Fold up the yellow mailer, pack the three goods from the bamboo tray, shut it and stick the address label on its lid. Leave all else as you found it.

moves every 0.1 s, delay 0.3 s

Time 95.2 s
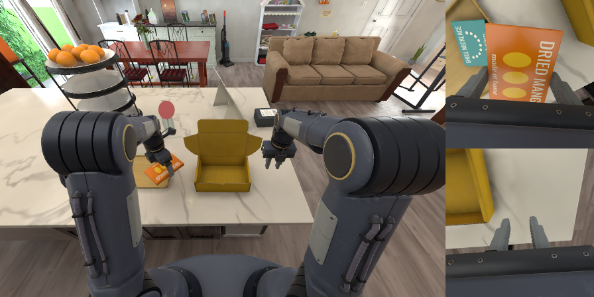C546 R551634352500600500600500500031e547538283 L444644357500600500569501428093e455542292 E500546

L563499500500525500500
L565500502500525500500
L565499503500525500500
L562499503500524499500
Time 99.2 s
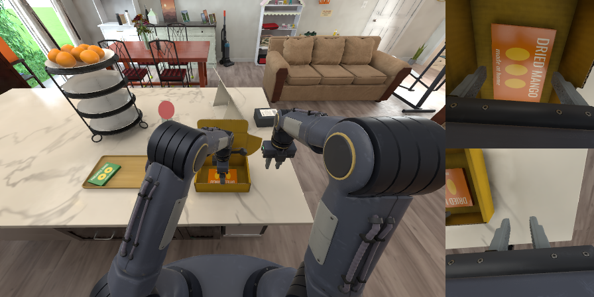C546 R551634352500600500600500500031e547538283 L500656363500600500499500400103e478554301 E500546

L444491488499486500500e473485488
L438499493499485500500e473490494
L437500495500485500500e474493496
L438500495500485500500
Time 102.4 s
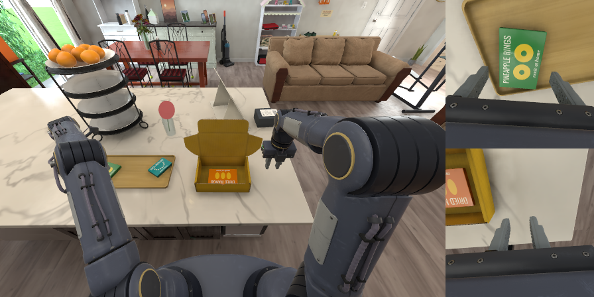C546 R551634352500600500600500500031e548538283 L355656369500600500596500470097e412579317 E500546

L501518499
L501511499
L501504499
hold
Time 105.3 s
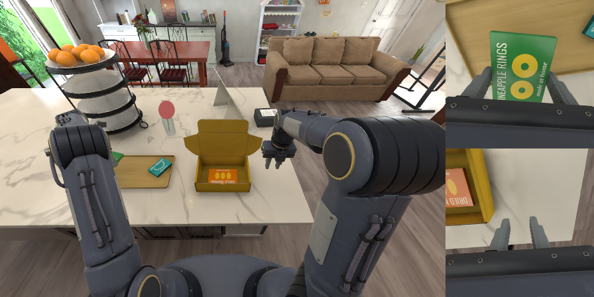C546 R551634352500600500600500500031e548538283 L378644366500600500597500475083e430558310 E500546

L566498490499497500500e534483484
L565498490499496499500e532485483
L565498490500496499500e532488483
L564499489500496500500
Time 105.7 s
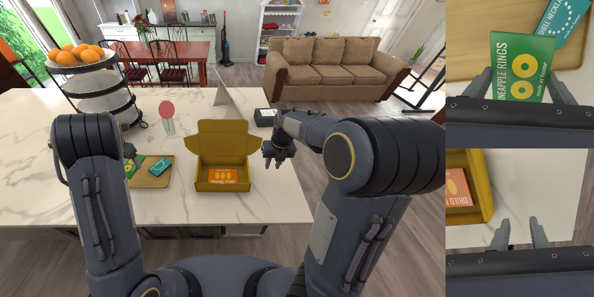C546 R551634352500600500600500500031e547538283 L405644362499600501598501480083e445548302 E500546

L566498489500497500500
L565498490500497500500
L564498493500496499500e532499488
L566499496499496499500
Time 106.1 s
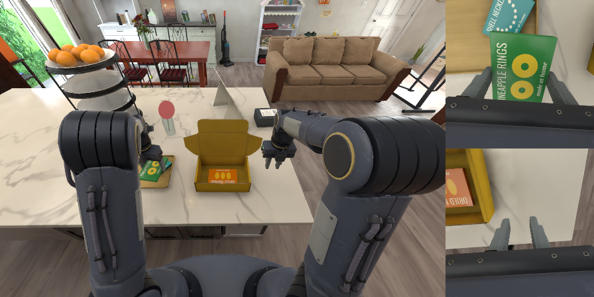C546 R551634352500600500600500500031e547538283 L433644358499600500599501486083e459543294 E500546

L565499500500497500500
L565499503500497500500
L564499504500496499500e534511498
L564499505500496499500e534514499
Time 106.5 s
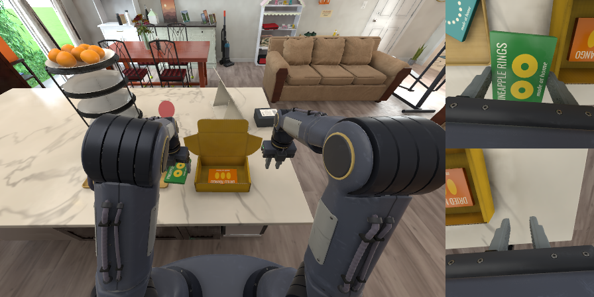C546 R551634352500600500600500500031e547538283 L460643355500600500600500491083e473544289 E500546

L564499505500497500500e532516499
L559499504500497500500e528516500
L537500502e518511501
L513500500
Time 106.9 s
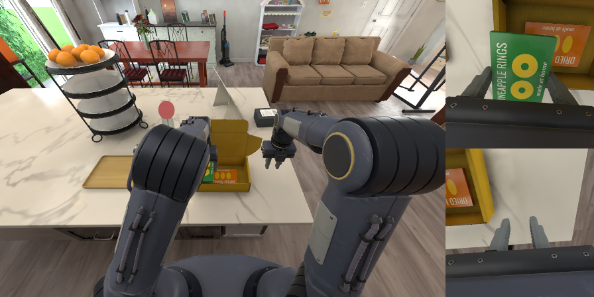C546 R551634353500600500600500500031e547538283 L485643357500600500600500496083e484548288 E500546

hold
hold
hold
hold
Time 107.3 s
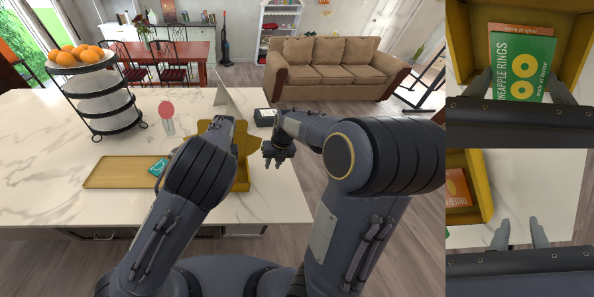C546 R551634352500600500600500500031e547538283 L501644359499600500600501499083e492552288 E500546

hold
L497499499
hold
hold
hold
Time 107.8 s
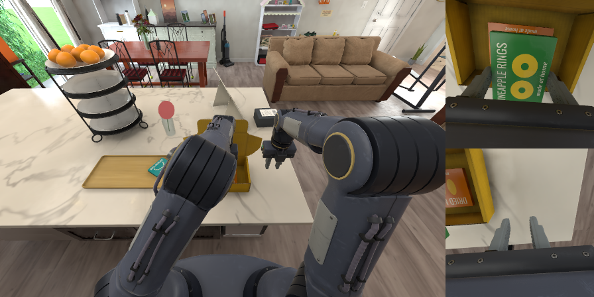C546 R551634352500600500600500500031e547538283 L501644359500600500600500499083e492552288 E500546

L500517511
L500534522
L499542517
L499539506501500499500
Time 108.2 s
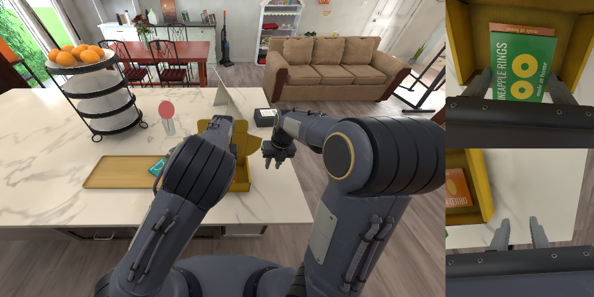C546 R551634353500600500600500500031e547538283 L501644359500600500600500499083e492554290 E500546

L499531499
L499522498
L500512498
L500503499
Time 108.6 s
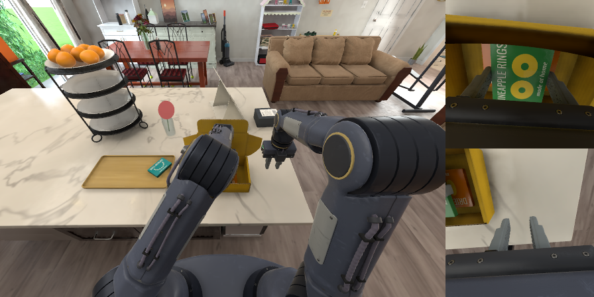C546 R551634352500600500600500500031e547538283 L500661365500600500600500499083e494562299 E500546

hold
hold
L499500499500500500510
hold
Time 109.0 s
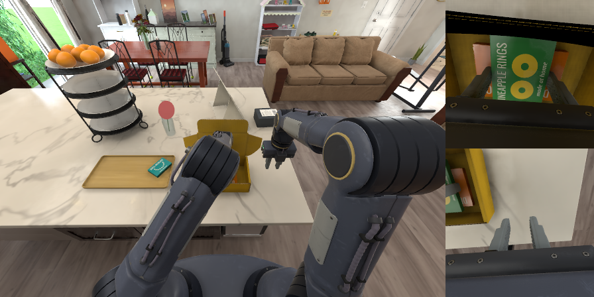C546 R551634352500600500600500500031e547538283 L501666365500600500600500499083e495563300 E500546

hold
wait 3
L500484499e502496493
L500459498
L495444491501501500500
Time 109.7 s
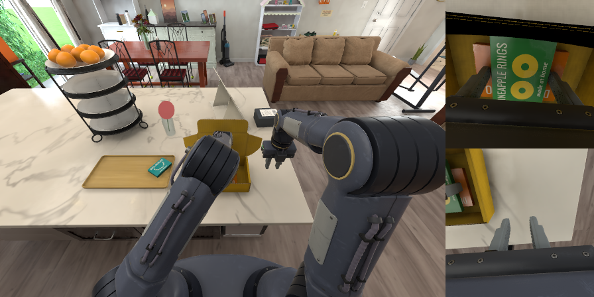C546 R551634352500600500600500500031e547538283 L500666365500600500600500499093e495563300 E500546

L484449481500503500500
L467465479500506500500
L449484485500510500500
L437496491499512501500e468484499
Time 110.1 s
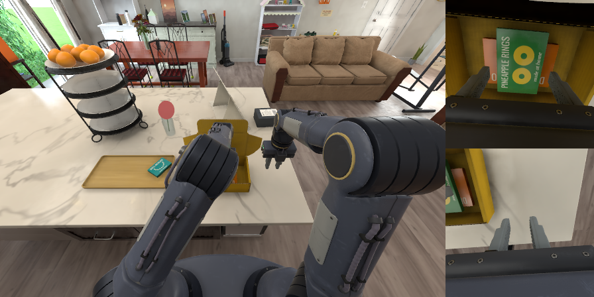C546 R551634352500600500600500500031e547538283 L500652364500600500600500498093e492557294 E500546

L433500493499513501500e466488503
L435501494500513500500e465490505
L435500495500513500500
L436501501500513501500
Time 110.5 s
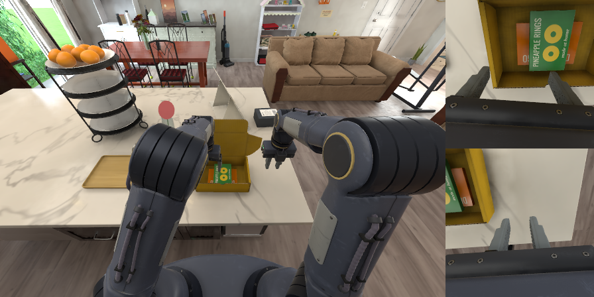C546 R551634353500600500600500500031e547538283 L477643357500600500599500483093e476545289 E500546

L437502511500513501500
L443503523500512500500
L447503534500511500500e477520534
L451503541500510500500
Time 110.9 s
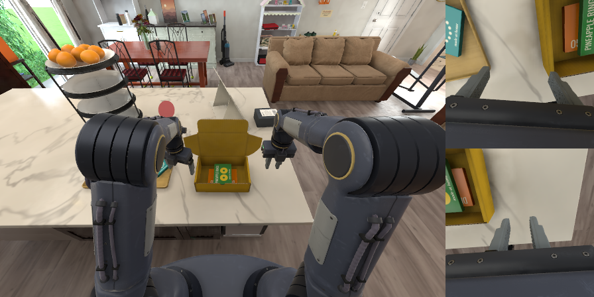C546 R551634353500600500600500500031e547538283 L453644357500600500594500466093e464543291 E500546

L454504544501509501500
L465503533501507501500
L482501516
L497499503
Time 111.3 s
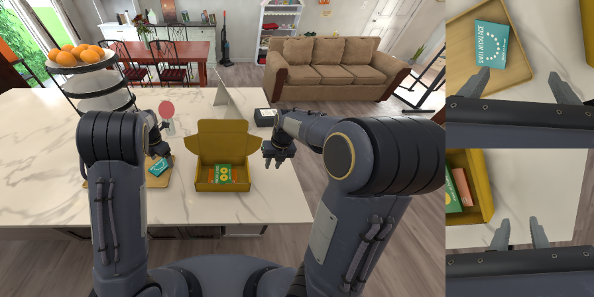C546 R551634352500600500600500500031e547538283 L430645370501600499587499451093e453550305 E500546

hold
hold
hold
hold
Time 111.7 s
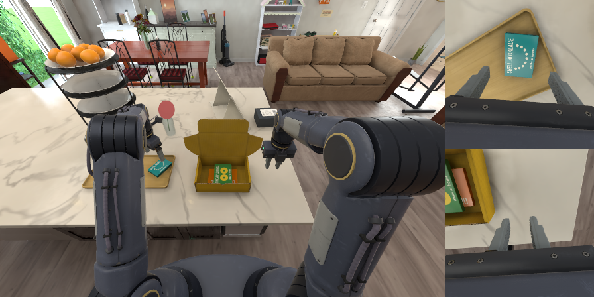C546 R551634352500600500600500500031e548538283 L421646379500600500584500445093e448557312 E500546

L501499499
L502499499
hold
hold
hold
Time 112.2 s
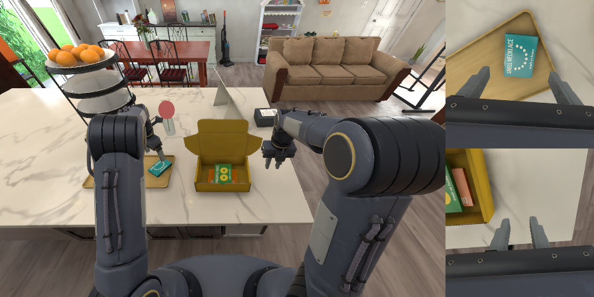C546 R551634352500600500600500500031e548538283 L421646379500600500584500445093e448557312 E500546

L500513499500500500490
L499527499
L499534498
L500532498
L500529498e501513512
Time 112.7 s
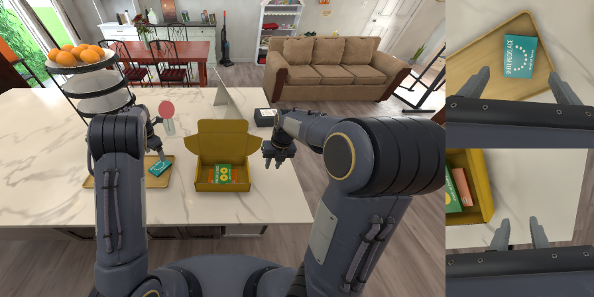C546 R551634352500600500600500500031e547538283 L421648379500600500584500445093e448557312 E500546

L500524499e502513511
L500520499
L500516499
L501508499
